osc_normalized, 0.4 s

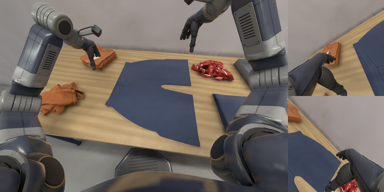R 551 -257 1061, 0 0 -100, 100 0 0, 96, tips 15 -12 123, 21 106 124, 4 106 125, -13 107 122, -28 104 102. L 579 201 976, 0 0 -100, -100 0 0, 96, tips 15 12 123, 21 -106 124, 4 -106 125, -13 -107 122, -28 -104 102. Base. Head -6 54. Camera 106 -8 1284, 58 -6 -81, -10 -99 0

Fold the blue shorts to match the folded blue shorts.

[0.155, -0.134, -0.093, 0.000, 0.004, -0.059, -0.61, 0.001, 0.089, 0.007, 0.000, -0.087, 0.007, 0.000, -0.089, 0.000, 0.000, -0.087, 0.001, 0.000, -0.052, 0.026, 0.146, -0.170, -0.021, -0.001, 0.005, -0.065, -0.61, 0.001, -0.089, 0.007, 0.000, 0.088, 0.007, 0.000, 0.089, 0.000, 0.000, 0.093, 0.001, 0.000, 0.052, 0.026, 0.000, 0.000, 0.000, 0.000, 0.000]
